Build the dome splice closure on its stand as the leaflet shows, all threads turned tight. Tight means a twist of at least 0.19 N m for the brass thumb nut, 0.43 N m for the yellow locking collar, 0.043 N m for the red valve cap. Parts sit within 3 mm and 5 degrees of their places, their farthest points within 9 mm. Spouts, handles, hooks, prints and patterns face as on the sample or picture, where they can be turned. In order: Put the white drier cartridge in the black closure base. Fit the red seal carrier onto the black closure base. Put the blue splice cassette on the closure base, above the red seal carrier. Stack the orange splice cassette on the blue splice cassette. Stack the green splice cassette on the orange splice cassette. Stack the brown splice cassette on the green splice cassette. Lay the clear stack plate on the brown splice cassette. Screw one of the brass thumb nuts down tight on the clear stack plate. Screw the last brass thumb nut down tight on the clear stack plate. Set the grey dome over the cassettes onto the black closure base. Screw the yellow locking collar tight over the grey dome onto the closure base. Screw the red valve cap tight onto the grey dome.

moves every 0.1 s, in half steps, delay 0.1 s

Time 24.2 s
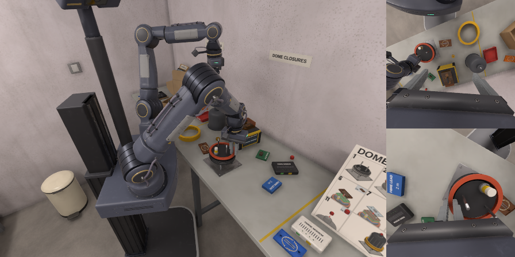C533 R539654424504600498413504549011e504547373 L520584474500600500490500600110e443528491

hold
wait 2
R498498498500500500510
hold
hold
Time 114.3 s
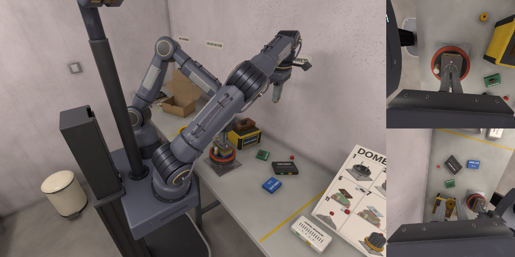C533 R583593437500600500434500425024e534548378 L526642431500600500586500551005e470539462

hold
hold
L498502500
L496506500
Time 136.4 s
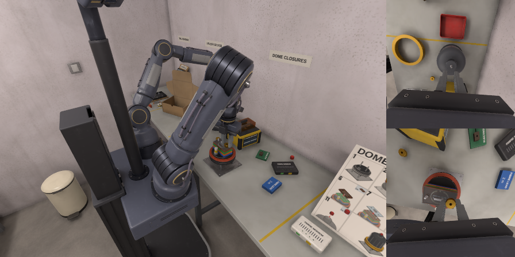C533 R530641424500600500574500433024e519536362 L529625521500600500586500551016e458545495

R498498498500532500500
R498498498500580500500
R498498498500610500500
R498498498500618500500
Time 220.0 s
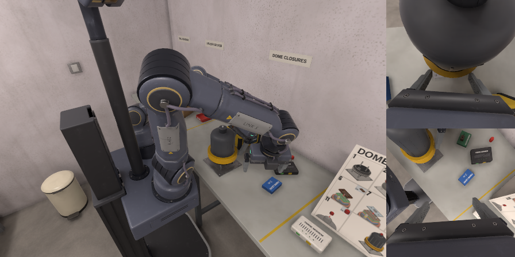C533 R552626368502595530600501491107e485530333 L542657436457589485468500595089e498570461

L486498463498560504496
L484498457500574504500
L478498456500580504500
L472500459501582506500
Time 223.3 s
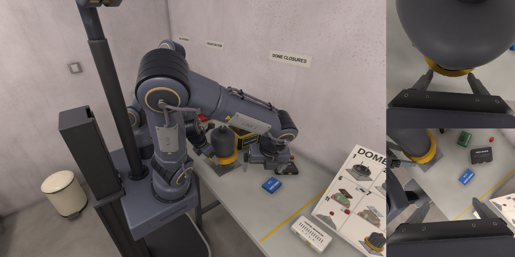C533 R552626368502595530600500491107e485530333 L512658422537591522554498416085e475541452

hold
L517500512506500495500
L528498519509500493500
L528498523509506493500
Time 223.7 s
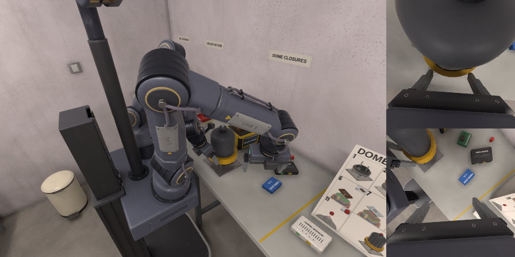C533 R552626368502595530600500491107e485530333 L512658422537590522554499416086e475541451

L526498524507512493500
L525498528507518493500
L525498528507522493500
L527498528507518493503
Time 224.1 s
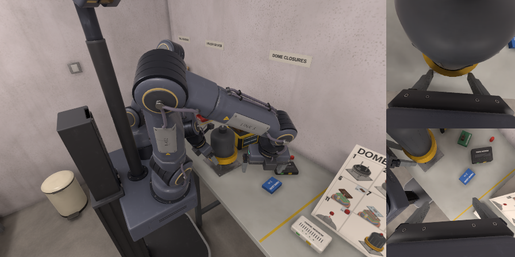C533 R551625367502595531600500491107e485530333 L511658422539589522550499413084e474541451

L526498522505512493500
L526498518505506493497
hold
hold
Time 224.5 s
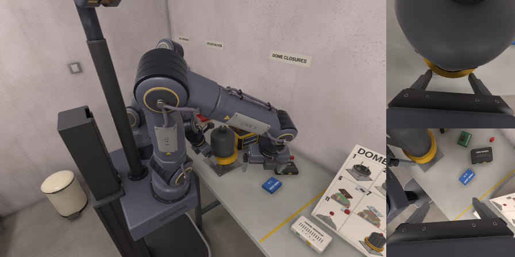C533 R551625367502595530600500491107e485530333 L512658424540589520544500410090e474540453

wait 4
L513498511505504493516
R505502506500500500460 L501496506
R514508517498496500460 L495480507
R523514530498486500460 L487462513504500498500
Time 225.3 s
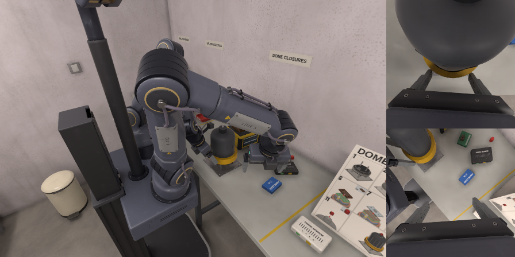C533 R552626368502595531600500491107e485530333 L511658424541589520544500410089e473540452

R539524550496466500500 L465448532500492500500
R554532563494448499460 L439446550498486502500
R565540572492430497460 L430452569497480506500
R568542576489414495462 L436462583495474509500
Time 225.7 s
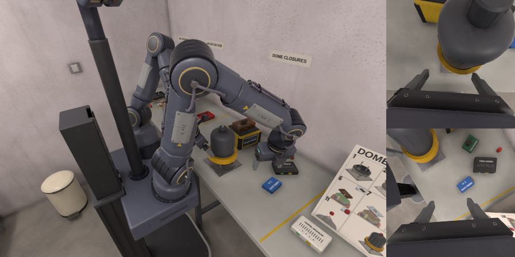C533 R563632379493596526598501522065e507530355 L502647432539589523550500414106e455531463

R568540574491408493500 L465472594493470511500
R567536570491406491500 L494476603491466513500
R567534566493408491500 L517480609489462511500
R567534566495406488500 L525480612489460511500
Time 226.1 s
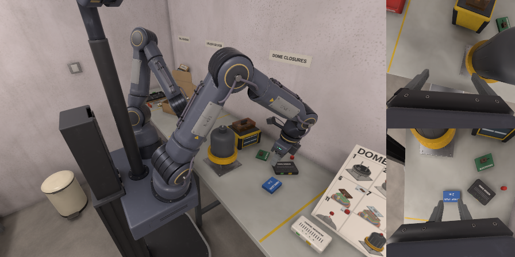C533 R576640393485598513568501574034e522538369 L497641450528593525567500425106e443529473

R567534566497406488500 L523480608491466509500
R569536570499404486500 L516482603491472507500
R572536573501406486500 L506486578494482503500
R574536575503408488500 L499490550498490502500
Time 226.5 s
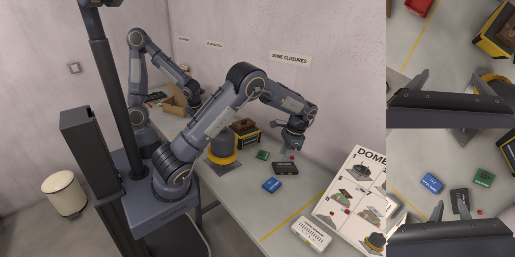C533 R591648408489599500503501600034e535551381 L502638474515596522584500445106e436531481

R578540579505412489500 L496494524
R576542577505424489500 L499498506
R567546568505442491500
R549546551506462495500
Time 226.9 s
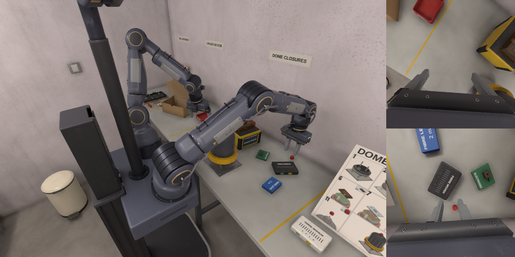C533 R608658425497600498442500581034e546570391 L502636481513597521586500449106e434531482

R527542528504482496500
R509532509
R500516502500500498500
hold
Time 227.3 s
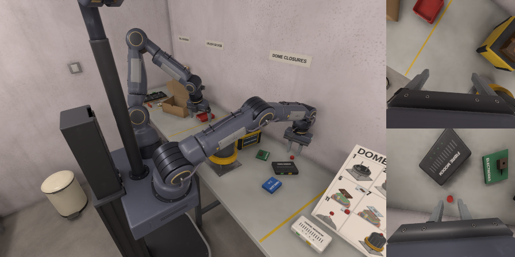C533 R615667433500600500428500570034e550584396 L502636481513597522586500449106e434531482

R500498498
hold
R498498498
hold
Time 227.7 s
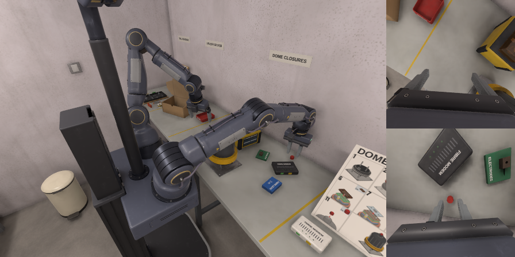C533 R616668433500600500428500570034e550585396 L502636481513597522586500449106e434531482

hold
L496500500
hold
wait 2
R500510498
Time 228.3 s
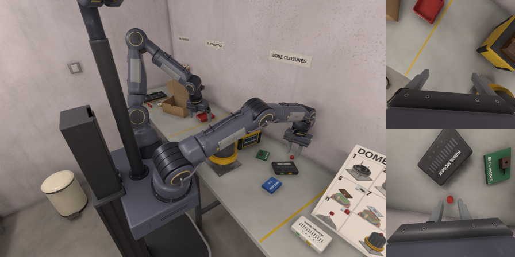C533 R616668433500600500428500570034e550585396 L502637481513597522586500449106e434531482

R500520496502500500500
R500522496
R498518498
R496512500
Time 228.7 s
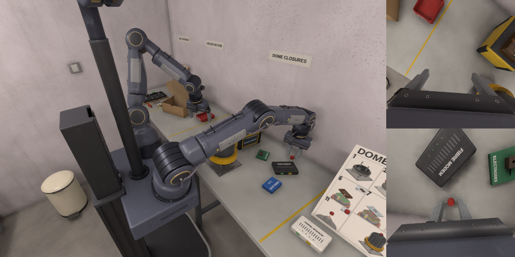C533 R616672432500600500428500570034e551587396 L502637481513597522586500449106e434531482

hold
hold
R498496498500500500466
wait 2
R498498500
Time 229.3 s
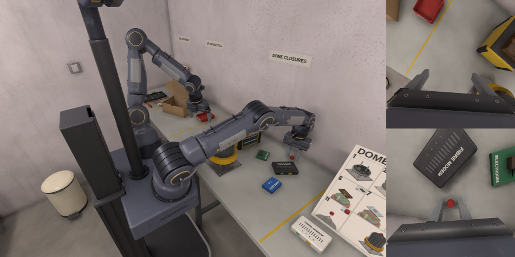C533 R616673432500600500428500570034e551587396 L502637481513597522586500449106e434531482

hold
hold
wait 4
R496498496
hold
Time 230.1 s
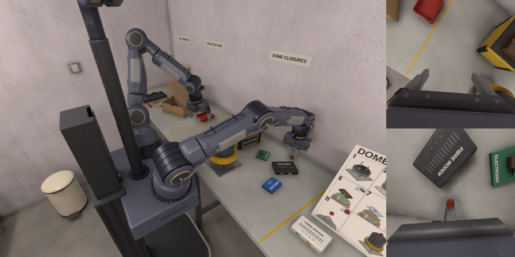C533 R616673432500600500428500570017e551587396 L502637481513597522586500449106e434531482

hold
hold
R496480498 L498484498494500503500
R488458499500494500500 L496468496487500507500
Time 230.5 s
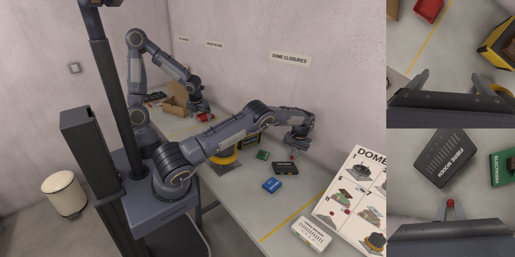C533 R615673432500600500428500570017e551587396 L502637481513597522586500449106e434531482

R464432504500468500500 L495462494485500508500
R438416506500440500500 L495468494487502507500
R422408506500418500500 L496482496492500505500
R418410506498406500500
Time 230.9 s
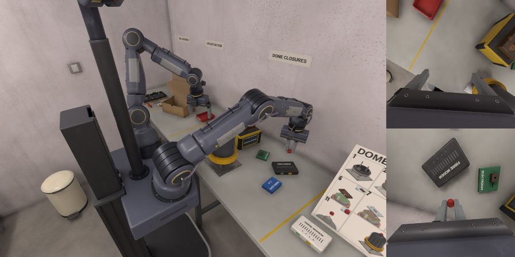C533 R608660433500600501414500551017e547572393 L501630480507599512586500448106e430531483

R418416508498398500500 L500498498
R420420508498396502500
R424426505498398502500
R426428507500396500500
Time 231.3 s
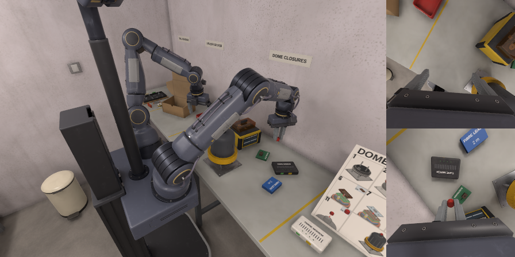C533 R589639435500600500405500470017e535552383 L501629480507599511586500449106e430531483

R426430507500396500500
R424430505500394502500
R424436503500398502500
R424436503500398500500
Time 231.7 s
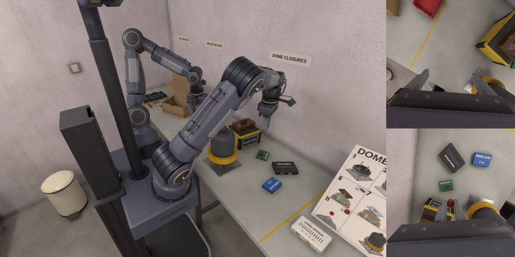C533 R575626437500600500446500416017e530545376 L501629480507599511586500449106e430531483

R420436504500398500500
R414438502498398500500
R404440501498396500500
R397444498500398502500
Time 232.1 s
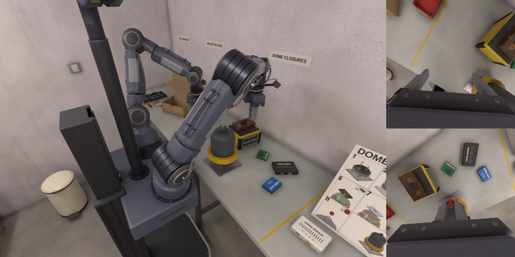C533 R558612438501600500521500402017e523539368 L501629480507599511586500449106e430531483

R389452493500402502500
R388462487500414502500
R410478481500436502500
R437496476500458500500
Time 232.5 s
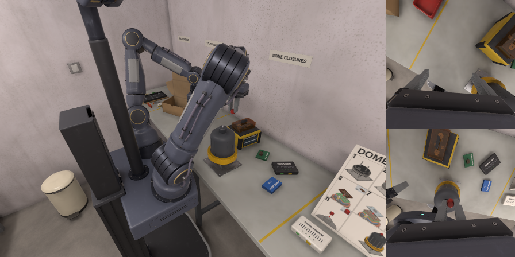C533 R535602436500600500580500440017e516534361 L501629480507599511586500449106e430531483

R468522477500478500500
R486540481
R497536488500498502500
R500524496
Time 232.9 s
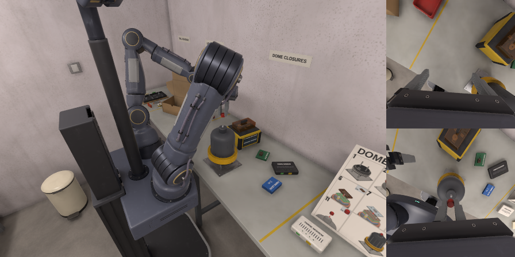C533 R526606432500600500591500458017e512532356 L501629480507599511586500449106e430531483

hold
R498502498
hold
hold
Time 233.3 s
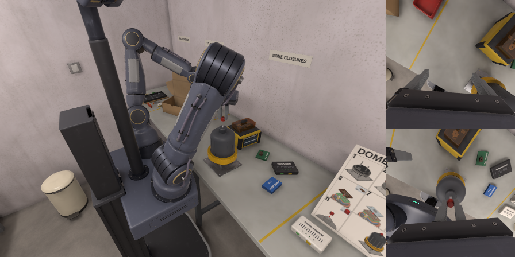C533 R526609432500600500591500458017e513533356 L501629480507599511586500449106e430531483

R498512500
R498524498
R500526498
R500520498
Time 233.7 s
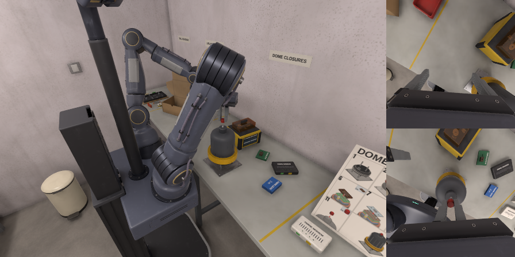C533 R526612432500600500591500458017e513533357 L501629480507599511586500449106e430531483

R498516498
R498514498
R498512498
R498510498
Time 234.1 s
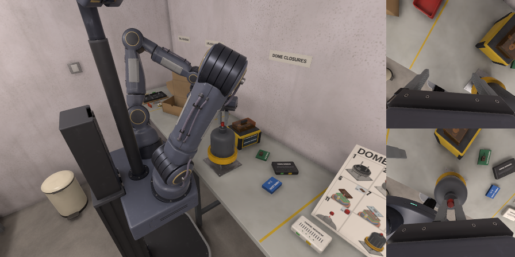C533 R526616431500600500591500458017e514533358 L501629480507599511586500449106e430531483

hold
hold
R500504498500550500500
R500504498500598500500
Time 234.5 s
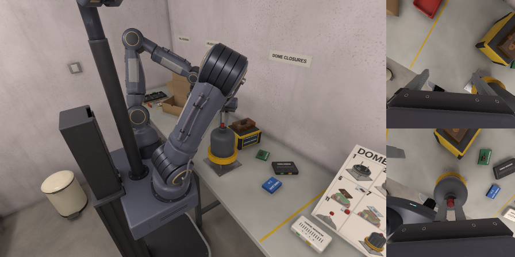C533 R526617431500600500589500454017e514533358 L501629480507599511586500449106e430531483

R500504498500614498500
R498504498500614498500
R498504498500614500500
R498504498500618500500
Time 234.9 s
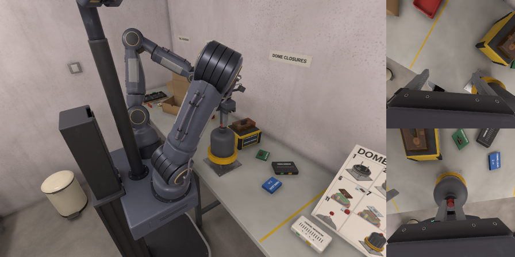C533 R526617431500600500536500407017e512532359 L501629480507599511586500449106e430531483

R498504498500616500500
R498504498500616500500
R498504498500618498500
R498504500500618498500
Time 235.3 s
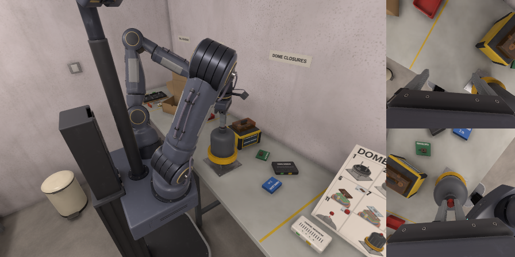C533 R526617431500600499452500412017e509531360 L501629480507599511586500449106e431531483

R498504500502616500500
R498504500502616500500
R498504500500616500500
R498504500500616498500
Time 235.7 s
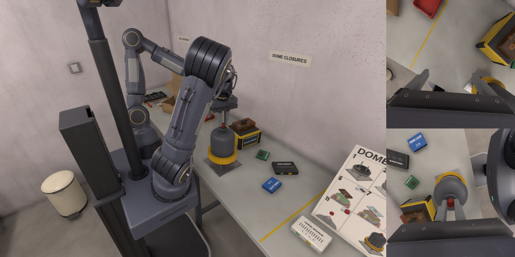C533 R526617431500600499402500480017e506530361 L501629480507599511586500449106e430531483

R498504500500616498500
R498504500502618500500
R498504500502616500500
R498504500500616498500
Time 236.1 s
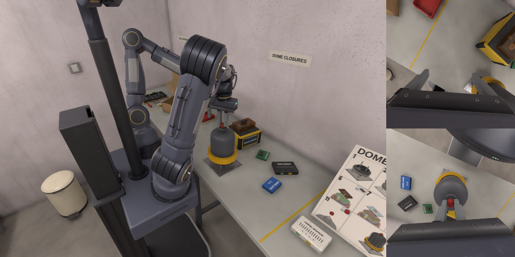C533 R526617431500600499422500562017e504529363 L501629480507599511586500449106e430531483

R498504500500618498500
R498504500502616500500
R498504500502618500500
R498504500500616498500
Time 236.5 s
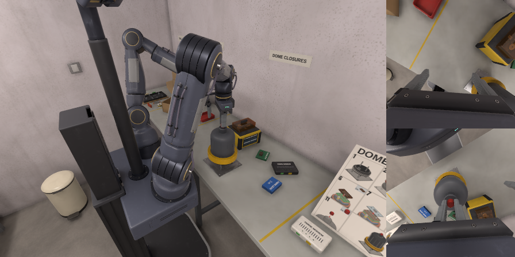C533 R526617431500600499496501600017e501528364 L501629480507599511586500449106e430531483

R500504500500614498500
R500504500502616500500
R500504500502616500500
R500504500502618498500
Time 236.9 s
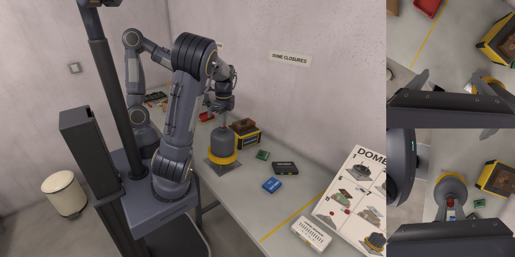C533 R526617431500600499573501568017e499527366 L501629480507599511586500449106e430531483

R500504498500618498500
R500504498500612498500
R498504498500582498500
R498504498500554500500e479496514
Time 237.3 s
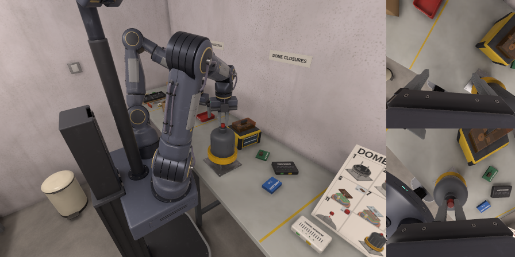C533 R526617432500600500598500482017e495526367 L501629480507599511586500449106e430531483

R498506498500538500500e459494530
R498506498500534500500e440494542
R498506498500534500500e431496551
R498506498500534498500e431502555
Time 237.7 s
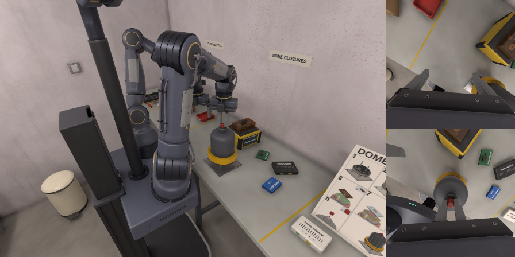C533 R526617431499600500590500457017e488525372 L501629480507599511586500449106e430531483

R498504498500530498510e442506548
hold
hold
R498504498500502500500
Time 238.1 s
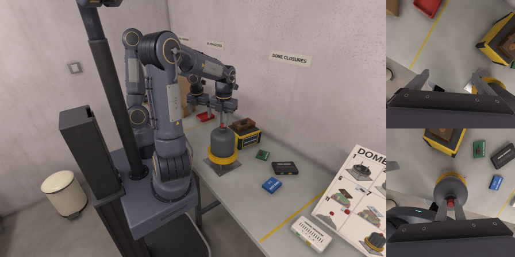C533 R526617431500600500580500440017e477526380 L501629480507599511586500449106e431531483

hold
R498498498
R498498498500480500500e492500505
R498498498500434500500e504500498
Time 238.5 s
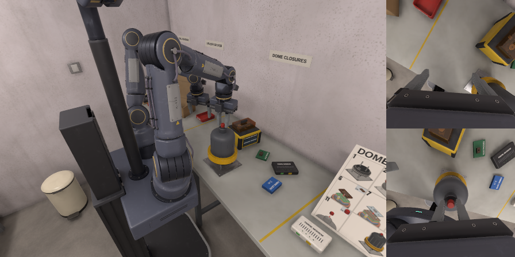C533 R526618432500600500580500439027e477526381 L501629480507599511586500449106e430531483

R498498498500398500500
R500498498500382500500
R500500498500380500500
R500500498500380500500
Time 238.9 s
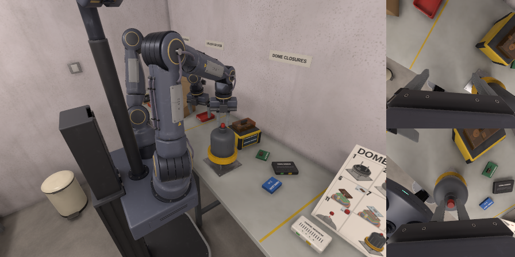C533 R526618432500600499600500501027e480525377 L501629480507599511586500449106e430531483

R498498498500380500500
R498498498500382502500
R498498498500380502500
R500498498500380500500
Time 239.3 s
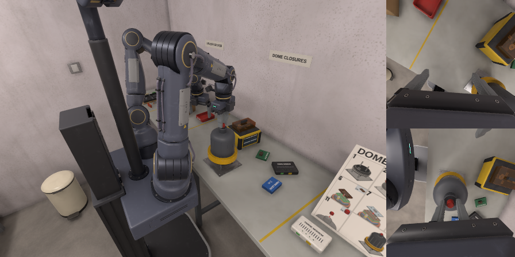C533 R526618432500600499562500579027e488525372 L501629480507599511586500449106e430531483

R498498498500382500500
R498500498500382500500
R500500498500380500500
R498498498500382500500
